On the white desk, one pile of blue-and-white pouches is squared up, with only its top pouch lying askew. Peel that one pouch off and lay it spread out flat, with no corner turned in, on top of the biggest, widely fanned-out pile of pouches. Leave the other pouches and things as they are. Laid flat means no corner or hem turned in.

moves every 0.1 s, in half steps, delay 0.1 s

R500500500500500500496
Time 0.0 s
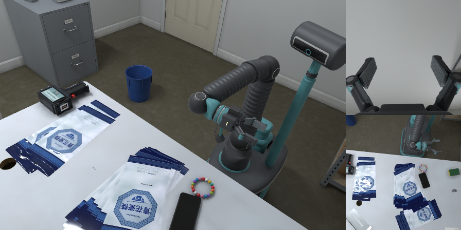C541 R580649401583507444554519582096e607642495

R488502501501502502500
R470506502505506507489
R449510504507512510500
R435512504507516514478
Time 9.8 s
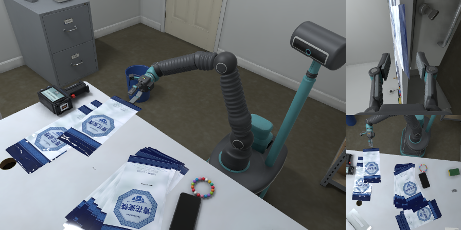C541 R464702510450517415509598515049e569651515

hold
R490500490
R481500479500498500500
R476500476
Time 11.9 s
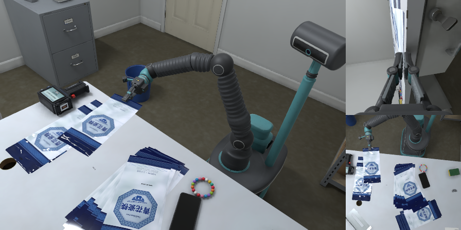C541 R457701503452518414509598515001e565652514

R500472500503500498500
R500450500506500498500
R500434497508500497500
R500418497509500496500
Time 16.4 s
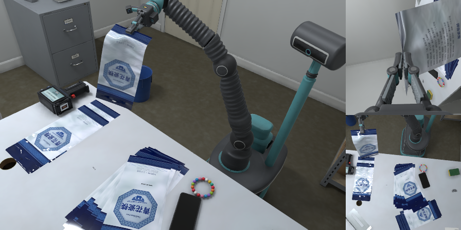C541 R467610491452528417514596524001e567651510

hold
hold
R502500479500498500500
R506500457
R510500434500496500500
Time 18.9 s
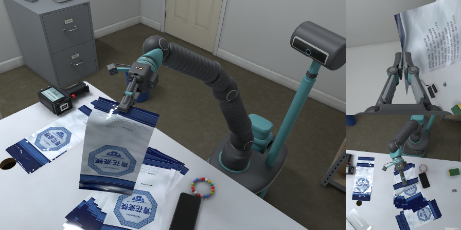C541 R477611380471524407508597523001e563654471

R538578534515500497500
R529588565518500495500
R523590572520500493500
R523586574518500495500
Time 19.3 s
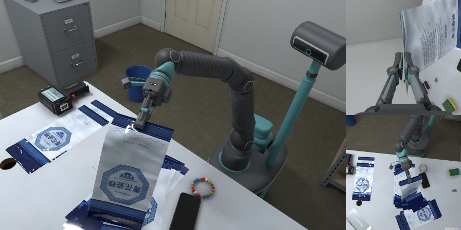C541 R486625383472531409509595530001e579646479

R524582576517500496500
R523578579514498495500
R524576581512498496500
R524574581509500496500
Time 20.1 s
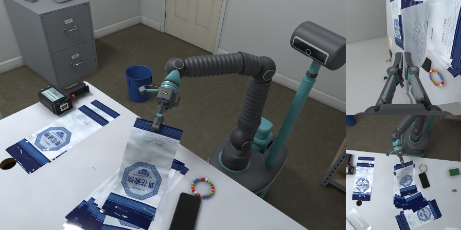C541 R497658416474546415514589544001e604642493

R526574579
R521578573
R516582562
R513584542
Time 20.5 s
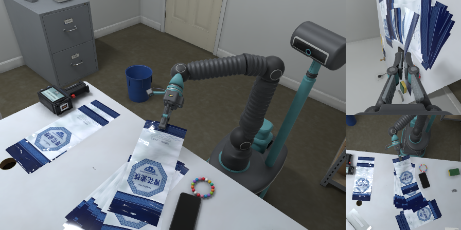C541 R502674433474546415514589544001e613642495

R507580520
R496568491
R488552462
R482530442
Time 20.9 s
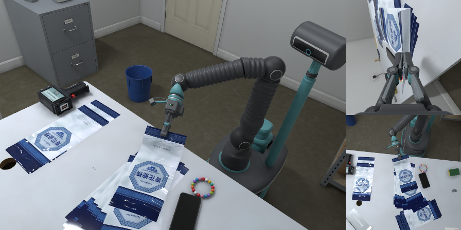C541 R503690438474546415514589544001e612642494

R481512435
R481504438
R483500444
R485498454500500500500
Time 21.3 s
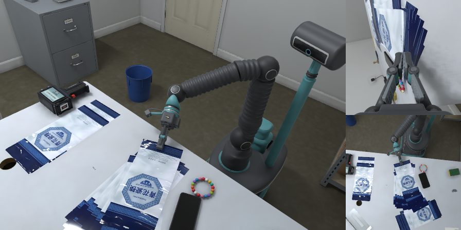C541 R500694425474547415514588545001e606642494

R490498465
R495500482
hold
hold
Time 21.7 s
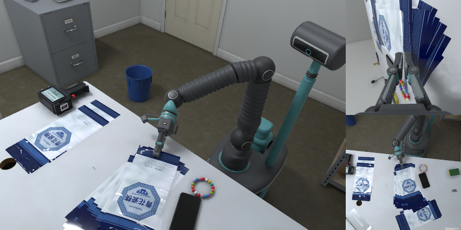C541 R497694418474547416514588545001e602642493

hold
R500498500500500500514
hold
R500500500
hold
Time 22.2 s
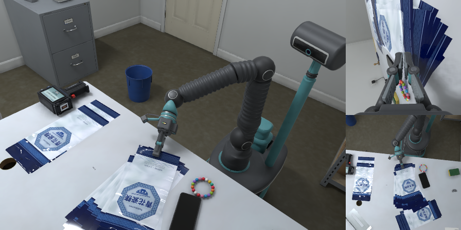C541 R497694418474547415514588545004e602642493

hold
hold
R501498509
R503496522
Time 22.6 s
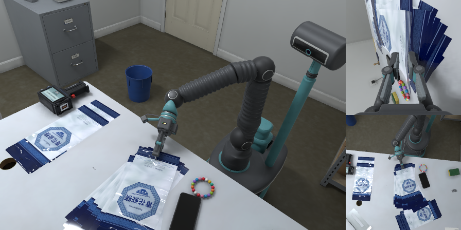C541 R497694418474547415514588545016e602642493

R510490539502502499503
R515482553
R519466562503500500521
R519450565504500499500
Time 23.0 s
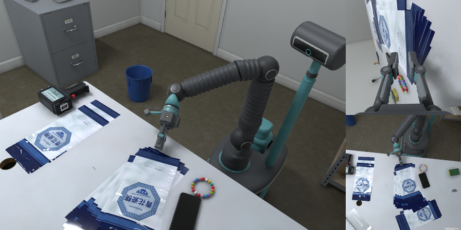C541 R500691427474547416515588545022e606642494

R520436560508500497540
R515430550509500496500
R511436536510500498540
R508446526510498498535
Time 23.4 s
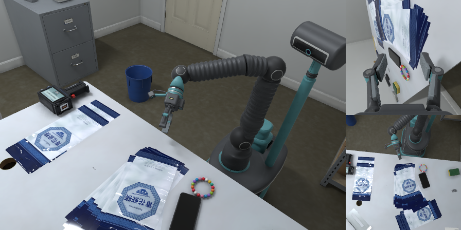C541 R503678439474552419516585550071e614642494

R504462517508500497500
hold
R500496500
hold
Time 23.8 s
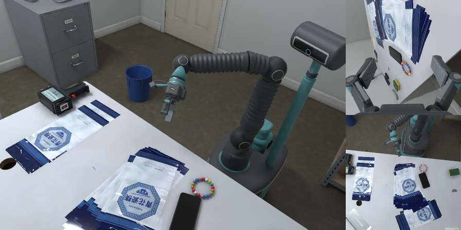C541 R504672442475556421517583553096e615642494

hold
hold
hold
hold
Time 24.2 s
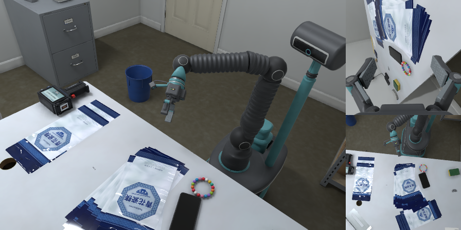C541 R504672441475556421517583553096e615642494

hold
hold
hold
hold
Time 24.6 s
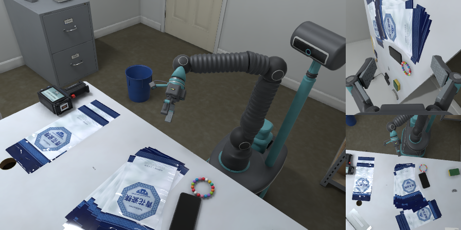C541 R504672441475556421517583553096e615642494

done
